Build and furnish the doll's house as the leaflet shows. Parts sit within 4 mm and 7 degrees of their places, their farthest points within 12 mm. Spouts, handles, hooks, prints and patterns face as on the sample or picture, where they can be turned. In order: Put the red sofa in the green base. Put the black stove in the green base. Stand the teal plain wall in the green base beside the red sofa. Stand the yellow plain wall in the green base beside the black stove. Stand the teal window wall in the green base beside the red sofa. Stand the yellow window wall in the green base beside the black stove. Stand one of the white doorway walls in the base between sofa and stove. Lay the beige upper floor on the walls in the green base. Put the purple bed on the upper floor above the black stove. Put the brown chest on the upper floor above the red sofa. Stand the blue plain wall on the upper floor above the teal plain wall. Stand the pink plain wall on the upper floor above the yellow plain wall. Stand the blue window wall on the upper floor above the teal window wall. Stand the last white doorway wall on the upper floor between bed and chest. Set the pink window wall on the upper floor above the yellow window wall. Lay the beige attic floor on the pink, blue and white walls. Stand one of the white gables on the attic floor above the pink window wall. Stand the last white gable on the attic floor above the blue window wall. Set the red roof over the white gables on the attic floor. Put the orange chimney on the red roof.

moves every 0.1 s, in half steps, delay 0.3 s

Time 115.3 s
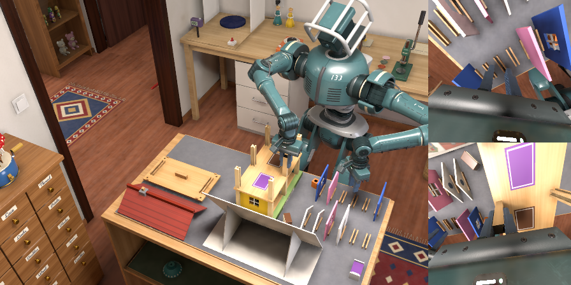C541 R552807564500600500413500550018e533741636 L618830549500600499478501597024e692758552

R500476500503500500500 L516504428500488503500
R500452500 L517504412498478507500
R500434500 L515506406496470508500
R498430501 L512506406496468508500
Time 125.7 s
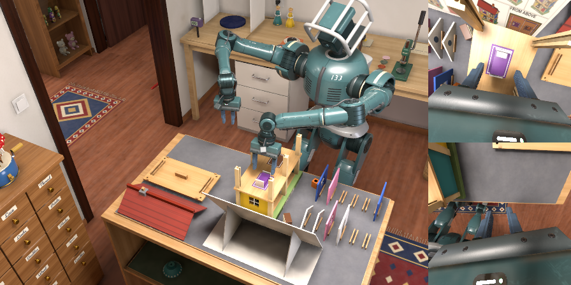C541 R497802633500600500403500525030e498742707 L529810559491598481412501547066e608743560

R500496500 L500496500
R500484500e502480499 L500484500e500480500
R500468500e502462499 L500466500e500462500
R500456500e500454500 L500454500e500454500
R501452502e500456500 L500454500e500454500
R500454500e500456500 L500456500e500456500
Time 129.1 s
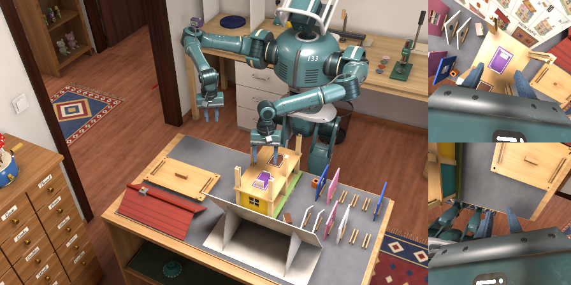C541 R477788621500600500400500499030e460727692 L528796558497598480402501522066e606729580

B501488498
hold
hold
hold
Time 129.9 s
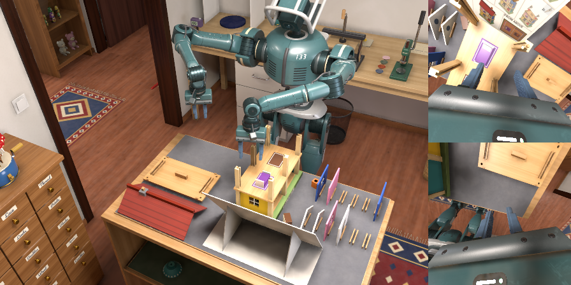C541 R467788626500600500400500500030e449727699 L517796563496598480403501523066e593729585

L500498500
L500488500
L502474496500498500500
L507462482503492500500
L511460467504484499500
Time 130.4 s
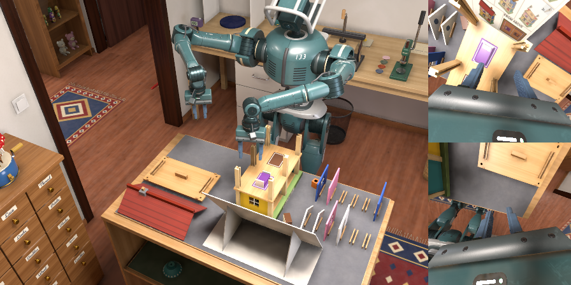C541 R466788626500600500400500500030e449727699 L517795563497598480403501523066e593729585

L514478452504476499500
L515500446507470500500
L516516448507466500500
L517520455507466500500
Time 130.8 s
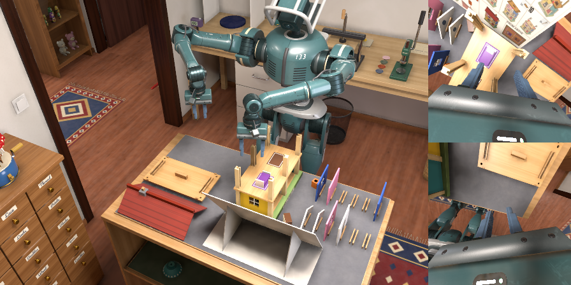C541 R466788627500600500400500500030e449727699 L518788558498598481401501515066e593727585

L516522461508466501500
L515524464507464502500
L518524464507464502500
L521524467507466502500
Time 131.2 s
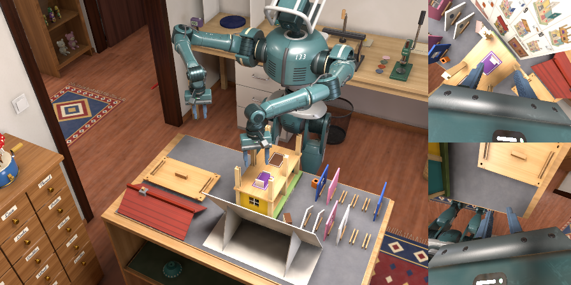C541 R466788626500600500400500500030e449727699 L522791547502599487401501489066e590731585

L523526468507466502500
L527526470507464502500
L531526475505464504500
L532524476505466504500
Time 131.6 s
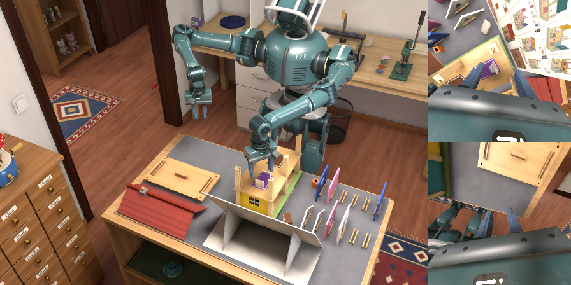C541 R466788626500600500400500500030e449727699 L526796540503600494407501463066e588737585

L534524479506466505500
L535524484506464505500
L538522487506464505500
L537524490506464505500
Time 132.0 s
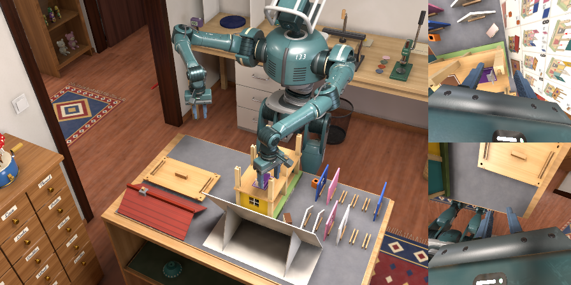C541 R466788626500600500400500500030e449727699 L533802535501600499420501440066e590741583

L538524491505466506500
L540524493505466506500
L538524494503464508500
L536528495503464508500
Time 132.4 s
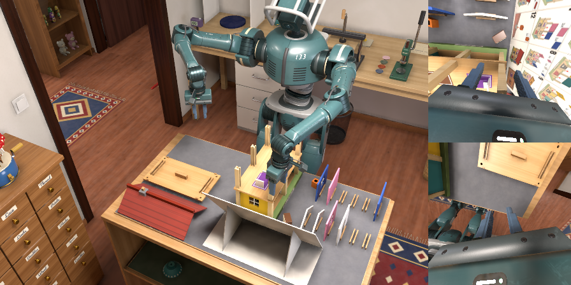C541 R466788626500600500400500500030e449727699 L541807532497600503439500420066e599743579

L532532493502466506500
L528538494502466506500
L522542493503464508500
L518546494503464508500
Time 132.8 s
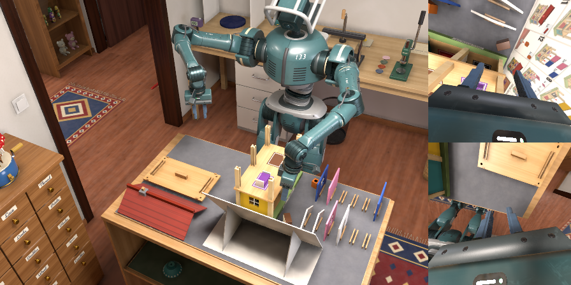C541 R466788627500600500400500500030e449727699 L550813531490599504463500407066e611744576

L512558493500466507500
L507568492500468507500
L501570494501474504500
L495564496500484503500
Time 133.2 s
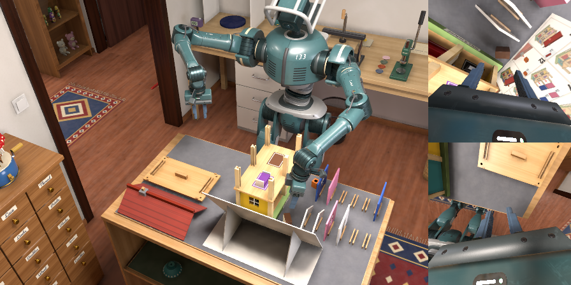C541 R466788626500600500400500500030e449727699 L554823529484599502489500401066e618748575

L492550499
L494534499
L496516501
hold
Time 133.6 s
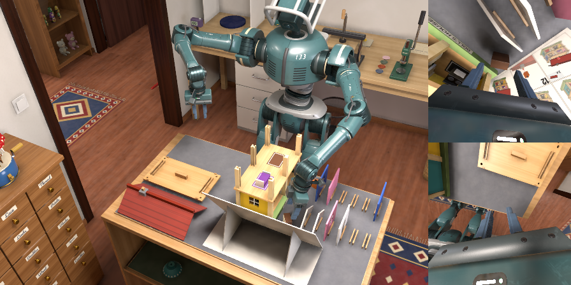C541 R466788626500600500400500500030e449727699 L554838528481598499505500400066e618755576

hold
hold
L499510498500498500500
L496524498
L492540499
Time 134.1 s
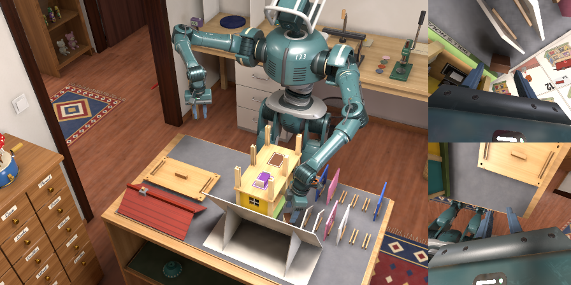C541 R466788626500600500400500500030e449727699 L553841529481598499505500400066e616758576

L490546500
L492538499
L494524499
L497512500
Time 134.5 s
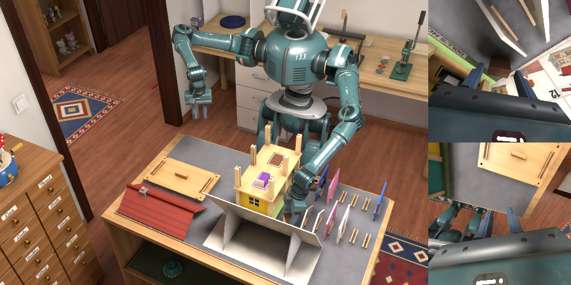C541 R466788626500600500400500500030e449727699 L552847528481598499506500400066e614761576

hold
L500500500
L500500500500500500475
hold
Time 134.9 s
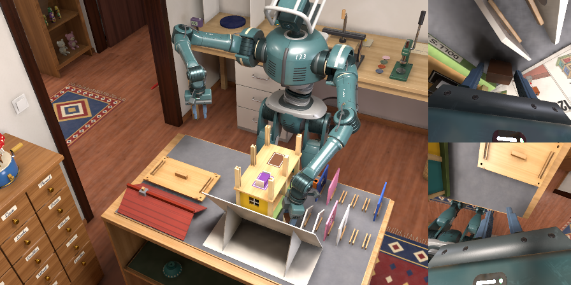C541 R466788626500600500400500500030e449727699 L551851528481598499506500400066e610766578

hold
hold
hold
hold
L500498500500500500492
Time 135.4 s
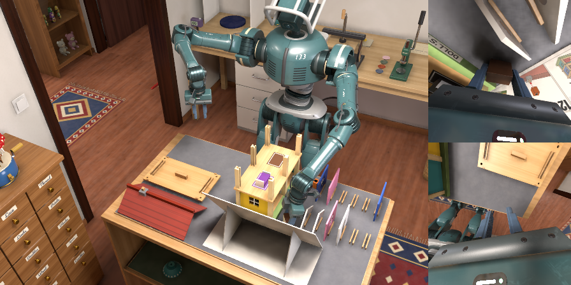C541 R466788626500600500400500500030e449727699 L551851528480598499506500400048e610766578

L500488500
L503474500500502500500
L510456510500506500500e530462490
L518446521500514500500e547450490
L525448526500524500500e548456491
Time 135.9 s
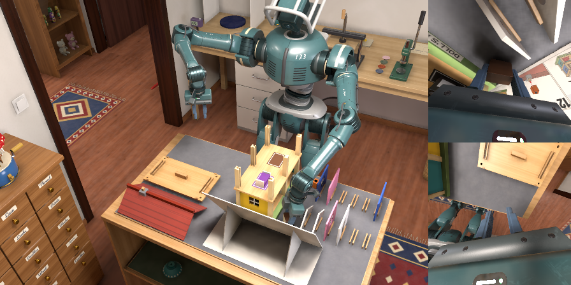C541 R466788626500600500400500500030e449727699 L551850528481598499505500400047e611765577

L527454530500532500500e549464496
L526464528503536500500e539472499
L522470523503538500500e530484500
L518474521500536500500
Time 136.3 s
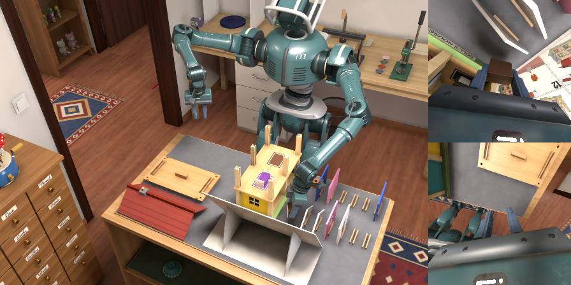C541 R466788626500600500400500500030e449727699 L555839532480598501492499400047e619756576

L517476520500536500500
L516478518502536499500
L516480518500538500500
L515482516500538500500
